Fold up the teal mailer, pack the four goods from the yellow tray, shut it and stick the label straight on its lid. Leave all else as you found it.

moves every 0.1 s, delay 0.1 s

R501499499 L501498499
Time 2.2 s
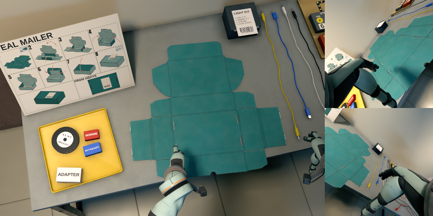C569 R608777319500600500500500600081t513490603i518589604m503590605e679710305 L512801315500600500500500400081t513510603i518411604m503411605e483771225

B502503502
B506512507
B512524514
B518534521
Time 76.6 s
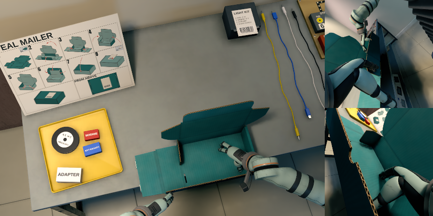C569 R559830328498600502436497577081t512489603i518589604m503590604e641789278 L497824289499599517419509442081t513511603i518411604m504410605e472800198

Rt501501500 L506501542494510500500e495494555
Rm501500502 L516500537494511499500e500492553
L524499531493511499500e505491548
R501508500497499498500 L529499525493511499500e509491543
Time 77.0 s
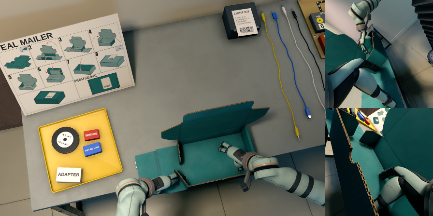C569 R559830328498600502436497577081t513489603i518589604m503589605e642790278 L501825306502600508411506455081t513511603i518411604m504411606e469797222

Rm501500502 L531500517493510499500m499499499e512492535
L530500509494509499500e512494527
Rt501502501 L528499503494508498500e511497519
Rm501501502 L524499497495507498500i500498499
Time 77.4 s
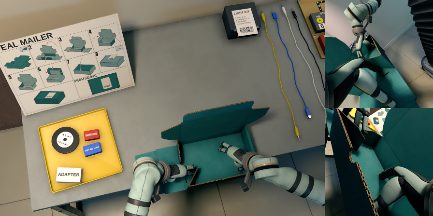C569 R559830328498600503436496576081t513489603i518589604m503589605e642789278 L514826311504600497405503468081t513511603i517412605m503410605e473794238

L519499492496505499500
L511499492497503499500
Rt500502500 Li501496499m500500501
Rt500502500 Li501495498
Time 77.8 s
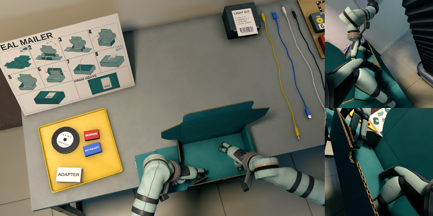C569 R559830328498600503436496576081t513489603i518589604m504589606e642790278 L521825308505599491403503475081t513511603i517414605m503410605e476794241

L500500501i501494498
hold
Rt500503500m501501501 L500499501500501500500
Rt500503501 L496499503501500500500
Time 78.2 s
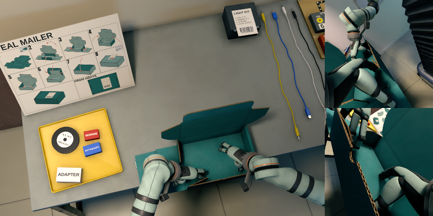C569 R559830328498600503436496576081t513489603i518589604m504590606e642790278 L521825308505599491403503475081t513511603i518410604m503410606e476794241

Rt500504501 L486499509503496501500
Rt500505501 L478498511505493501500i501500500
Rt500506501 L473498505506493501500
Rt500507501 L470499498507494502500i501501501
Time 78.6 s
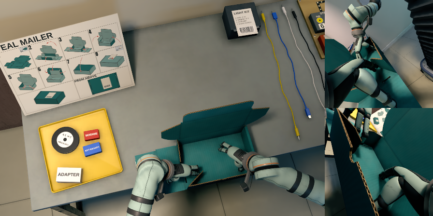C569 R559830328498600503436496576081t513490603i518589604m504590606e642790278 L515825312505600497405503469081t513511603i518408603m503410606e474793240

Rt500506501m500501500 L470500493509496501500i500502501
Rt500504500 L470499490511499499500t500496501i499505502m500505500e492507471
L469498488513502499500t500491501i499510501m500510499e494507469
L469499488514504499500t500490501i499512501m500511500
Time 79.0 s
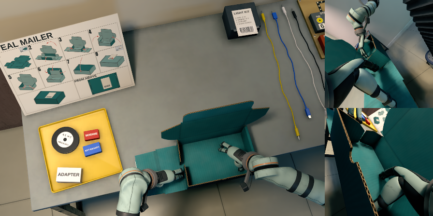C569 R559830328498600502435498576081t513491603i518589604m503590605e642790278 L501825308505599512407509466081t513509604i518412605m503412606e469796229

Rt500504501 L469499489514505499500t500489500i500512500m500511500
Rm501500502 L474499491512504499500t500488500i500511500m500512500
L486499496t500488500i500512500m500512500
Rm501500502 Lt500488500i500511500m500512500
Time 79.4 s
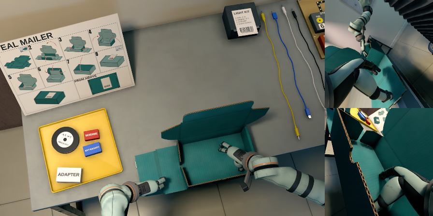C569 R559830328498600502435498576081t513491602i518589604m503590605e642789278 L489824304507595531405516473055t513495604i518427605m503427605e467797217

Rt501504501 L501500501500500500500t500491500i500505500m500502500
L501500501t499500500m500501500
Lt500498500i500502500m500503500
Lt501488498i500510499m500507499
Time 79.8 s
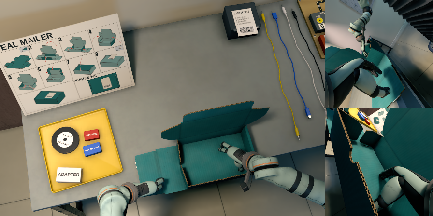C569 R559830328498600502435497576081t513491603i518589604m503590605e642789278 L489824304507595531405516474040t513487605i518435605m503433605e466797216

Lt500499500i500501500m500501500
L500500502t499500500i500499500m500501500
Li500496500
L500500502t500502500
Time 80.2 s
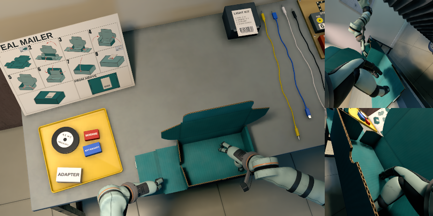C569 R559830328498600502435497576081t513491603i518589604m503590605e642789278 L489824304507595531405516474034t513484604i518437605m503436605e466797216

hold
hold
Rm501500501
hold
hold
Rm501499502
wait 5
L500501490507502501500
L501503478514504502500e515512464
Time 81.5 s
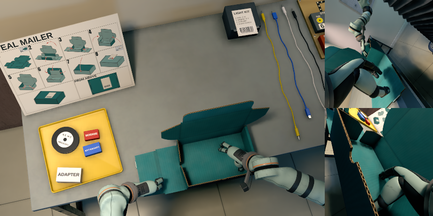C569 R559830328498600502435497576081t513491603i518589604m503590605e642790278 L489824304507594533405516474035t513485604i518437605m503437605e467797217

Rm501500501 L501504473517504502500
L501506474517504502500
L501509477517504503500
L500512480517504503500
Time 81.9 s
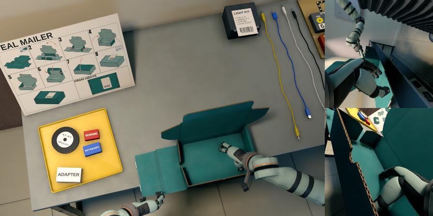C569 R559830328498600502436497576081t513492603i518589604m503590605e642790278 L490826293507583555403518485035t513485604i518437605m503437605e474802200

L500517487516503503500
L499521496515503502500
L498524504515504502500e522506502
L498524509515504503500e519506509
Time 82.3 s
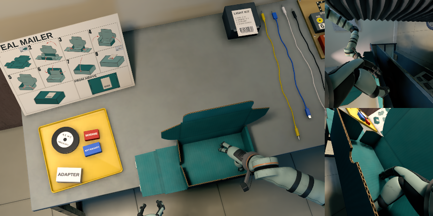C569 R559830328498600502436497576081t513492603i518589604m503590605e641790278 L489834289507567574402517494035t513485604i518437605m503437605e485804190

L497516515511503503500e504503512
L496507521507501502500e490500515
L495501523
L495495521500500500500
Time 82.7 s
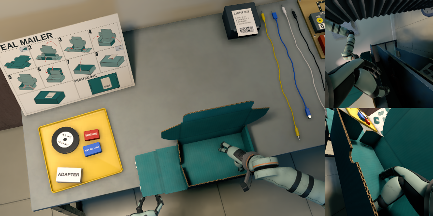C569 R559830328498600502436497576081t513492603i518589604m503590605e641789278 L488840296508555583401515500035t513485604i518437605m503437605e487805195

Rm501499501 L496484514498500498500
L497473506498500497500
L498468504497499496500
L501467506495499495500
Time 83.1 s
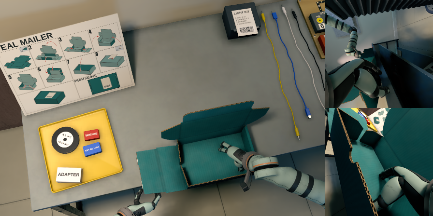C569 R559830328498600502436498576081t513492603i518589604m503590605e641789278 L487831300510557582402518500035t513485604i518437605m504437605e482804199

L506466512492500493500
L511465518490500492500
L516468523489500492500e485494527
L519471526489501491500m500499500e489494533
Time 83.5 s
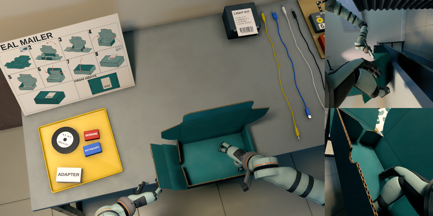C569 R559830328499600502436498576081t513492603i518589604m503590605e641789278 L490817306516565574404527496035t513485604i518437605m503438605e474802203

L520475528489501491500
Rm501498502 L521480530489501491500
L523484532489502491500
L523488531490502491500
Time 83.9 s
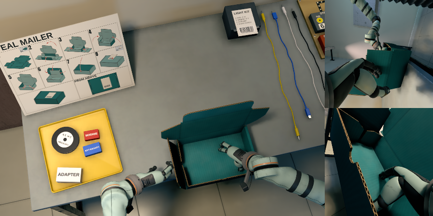C569 R559830328499600502436498576081t513492603i518589604m503590605e641789278 L500807318526574562408539492035t513485604i518437605m504437605e469798219

L514493519494501495500m500499500
L505497506
L500499501
hold
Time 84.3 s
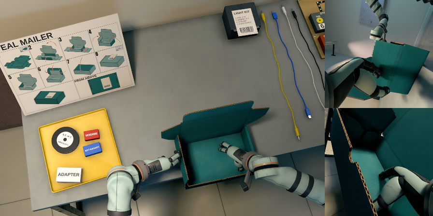C569 R559830328498600502435497576081t513491603i518589604m504590605e642789278 L505805324532577555411544491035t513485604i518437605m504437605e470795230

hold
hold
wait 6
L510501505499500499500
Rm501499501 L519502509498501498500m499498500
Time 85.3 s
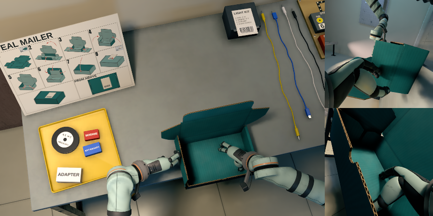C569 R559830328498600502436497576081t513492603i518589604m503590605e642789278 L505805324532577556411544491035t513485604i518437605m504437605e470795230

L522503511498501498500
L520505511499501498500m499499500
Rm501499502 L516508510499500501500m500501500
L511511508499499505500i500495501
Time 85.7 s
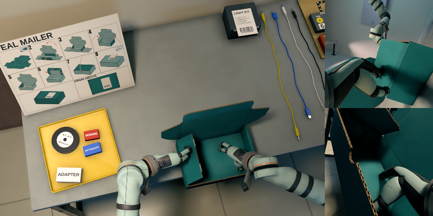C569 R559830328498600502436498576081t513492603i518589604m503590605e641789278 L514807328535577554412547491034t513485604i517441604m503435605e474796235

L507513506500499508500i501494501m501501500
L505514506499498511500i501495501e507502503
L504514505497496513500i501496501
L503513505496495515500
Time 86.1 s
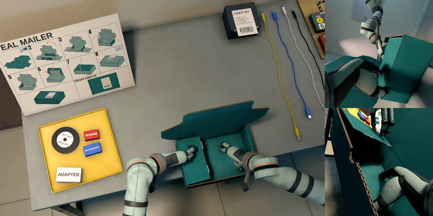C569 R559830328498600502436497576081t513492603i518589604m503590605e642789278 L517813331523582553407534488036t513485604i518436605m503437605e477796237

L501512504495496515500
L499513502494497514500i500501500
L497514501493499512500i500502500
L495517500493501509500i500503500
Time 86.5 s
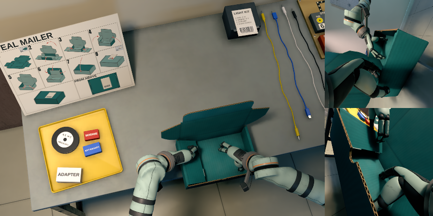C569 R559830328498600502436497576081t513492603i518589604m504590605e642790278 L516818331502588547403513481037t513485604i518434606m504437605e477795240

L494519500493501503500i500503500
L495519500494501498500t500498500i500501500
L497512500496501498500t500495500
hold
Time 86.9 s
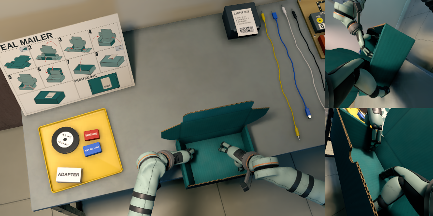C569 R559830328498600502435497576081t513492603i518589604m504590605e642790278 L515826331501592539402508482036t513484604i518434606m504436605e477794242

L498500500t500496500
L498499500t500497500
Rm500498501 L498499500t500497500m500501500
L498499501t500497500i500501500m500501500
L498499501t500497500m500501500
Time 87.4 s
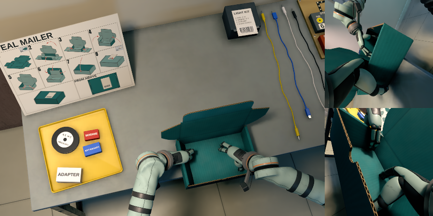C569 R559830328498600502435497576081t513492603i518589604m504590605e642790278 L514826331500592538402508482032t513478604i518433606m503435605e477793242

Rt499503500 L498499500t500497500i500501500m500501500
L498498500t500497500
Li500500499
Rt499503501 L498498501t499498500m500501499
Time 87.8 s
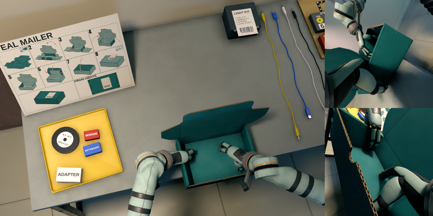C569 R559830328498600502435498576081t513492603i518589604m504590605e641790278 L514826331500592538402508482030t513475604i518432606m503434606e476793242

Lt499498500
L498498500
L498498500t500497500i500501500m500501499
Li500501500m500501500
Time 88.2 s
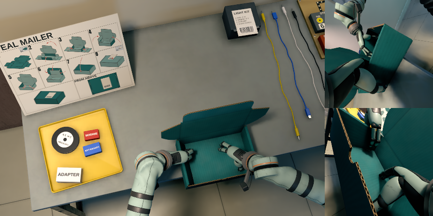C569 R559830328498600502435497576081t513491603i518589604m503589605e641790278 L513825330500592538402508482029t512473604i518430605m503432605e476793242

L498498500i500501500m500501500
Lt500497500m500501500
Rt499503500 Li500501500m500501499
L499498500
Rm500499502 Lt500498500
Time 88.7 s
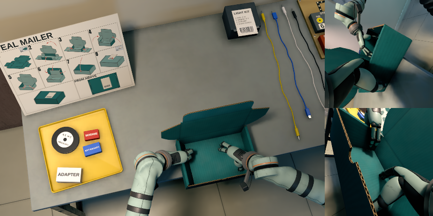C569 R559830328498600502435498576081t513491603i518589604m503590605e641790278 L513825330500592538402508482027t513470604i518429605m503431606e476793242

Lt500498500i500501500m500501500
Rt499503501 L499499501t500498500m500500501
Rm500498502 Lt500497500
Lm500501500
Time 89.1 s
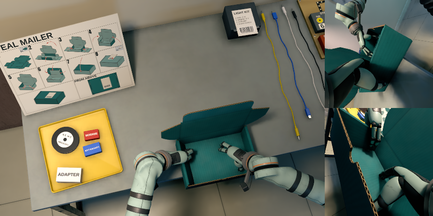C569 R559830328498600502435497576081t513492603i518589604m503590605e641790278 L513825330500592538402508482026t513467604i518428605m503430606e476793242

Lt500497500i500501500m500501499
Lt500497500
Lt501487495i499511500m500506499
Lt503474485i499522497m500512498
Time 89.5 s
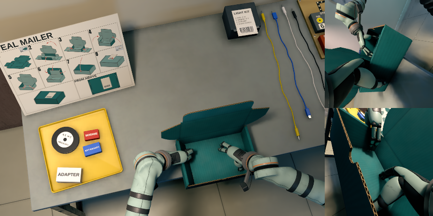C569 R559830328498600502435497576081t513492603i518589604m503590605e641790278 L513825330500592538402508482024t513465605i518428605m503429605e476793242

Lt506465474i499531493m500516496
Rt500503500m501499502
Lt506466475m501515496
Lt506466476
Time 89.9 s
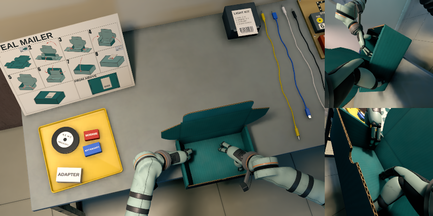C569 R559830328498600502435497576081t513492603i518589604m503589605e642790278 L512825330501592538402508482017t513462603i517432605m503433605e476793242

hold
L501498500
L500497500
Rm501499501 L501497501t506465475m500511497
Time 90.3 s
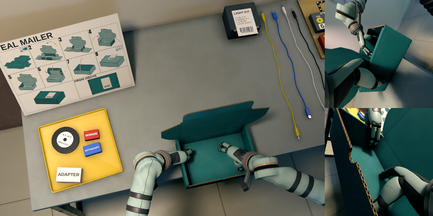C569 R559830328498600502435497576081t513492603i518589604m503589606e642790278 L512825330501592538402508482013t513462603i517436605m504437604e476793242

hold
Rm501500501 Lt505464475i500520493m500509498
hold
hold
Rm501501501 L503496500t505465475
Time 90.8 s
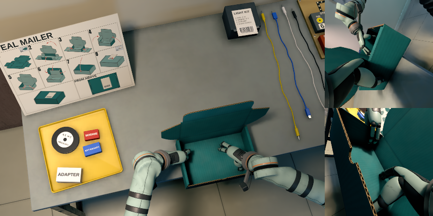C569 R559830328498600502436497576081t513492603i518589604m503589605e642790278 L512825330500593538402508482003t514458603i519443604m504442604e475793242

L503497500t505465474
Rt501503501 L504501500
L504505500
Rm502501501 L504509500
L504512501
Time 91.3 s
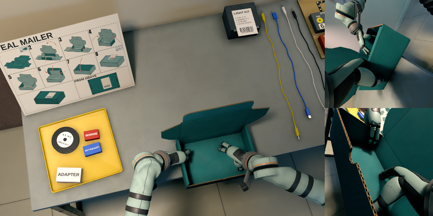C569 R559830328499600502436497576081t512493603i518589604m503589605e642789278 L512825330501592539402508482003t512458603i519443604m504442604e475793242

Rm502501501 L504516501t507466475i498520493m500509497
L504519501t505473483i499515495m500507498
Rt502501500 Lt502490496i500505499m500502500
Lt502501500i502500500m500499500
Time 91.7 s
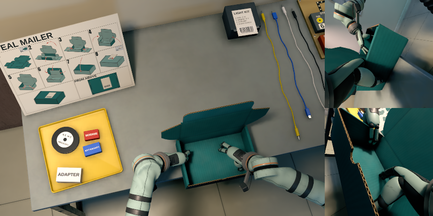C569 R559830328499600502436498577081t512494603i518589604m503591605e641789279 L512827330501592539402509481003t509458603i517443604m503442604e476793241

Rt503500500m503499501 L503515503t503501500i501498500
Lt503500499i501497500m500497500
Lt503499499i501496500m500497500
Rm503498501 Lt503499499
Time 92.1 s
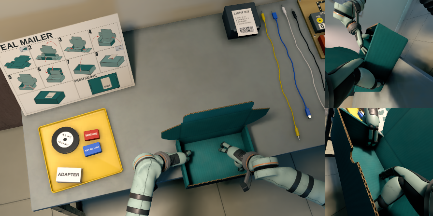C569 R559830328499600502436498577081t513494603i518589604m503591605e641789279 L513828330502593538402510482010t509463604i518441604m503440604e476793242

Lt503498499m500501500
Rt503500500 Lt503497499m500503500
L500513502t503497499i500501500m500504500
L500515502t503496499i500503500m500504500
Rm502497502 Li500504500m500505500
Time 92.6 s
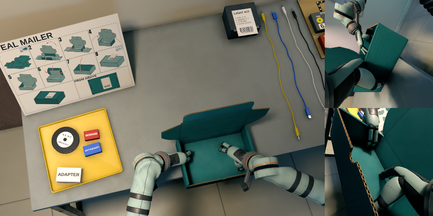C569 R559830328499600502436498577081t513494603i518589604m504591605e641789279 L513828330503593538402510482012t511464603i519439604m503441604e476793242

Lt503495498i500504500m500505500
Li500503500
hold
Rm502496501 Lt503494498m501503499
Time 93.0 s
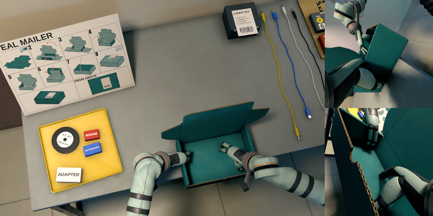C569 R559830328499600502436498577081t513494603i518589604m504591605e641789279 L513828330503593537402510482007t511464603i519444604m503445604e476793242

Lt503493498i500502500m501504499
L500507503t504503499i500495501m501498500e506504497
L502498503t505515500i499490501m500493500
Rm501496502 L503489502t505521500i499489501m500491500
Rm501496502 L502480500t501520501i499495501m499493501
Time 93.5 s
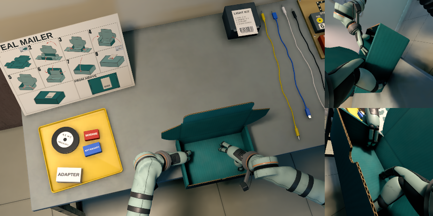C569 R559830328499600502436498576081t514493603i518589604m504590605e641789279 L513827330502593537402509482018t515471603i518438605m504442604e477794242

L501474497500499501500t498511501i499500500
L502472495498498501500t497504501i500503500m500500501
L502470493496494502500
L501469492493491502500t498499500
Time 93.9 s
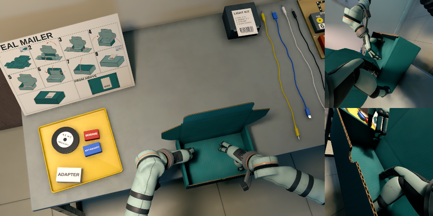C569 R559830328499600502435498576081t514492603i518589604m504589605e641789279 L514816329499593536402507479036t514485604i518436605m504437605e474792243

Rm500497503 L498476493491490498500
L495486495492489492500e497499498
L492492496493488488500
Rt501502501 L491494496493488487500
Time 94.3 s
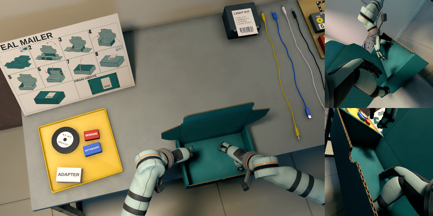C569 R559830328498600502435497576081t514493603i518589604m504589606e642789278 L513807325500597524408509463035t513485604i518437605m504437605e470789244

L489496496493488488500
L489496497493488488500
L489497497494488488500
Rm500498501 L489498496494488489500
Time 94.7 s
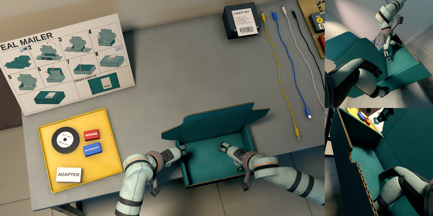C569 R559830328498600502435497576081t514493603i518589604m503589606e642789278 L509805323515598516419521445035t513485604i518437605m504437605e468790240

L489498496493489489500
Rt501502500m501499501 L489498496493489488500
L488498497493488488500
L489499496493488488500
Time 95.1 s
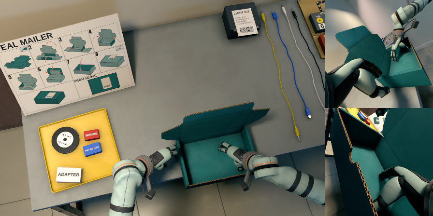C569 R559830328498600502435497576081t513493603i518589604m503589605e641789278 L504804321530595510435528429035t513485604i518437605m504437605e466792235

L489500497494488488500e502506488
L489501497494489489500e503506488
L493500498495493493500
L497500499498497497500
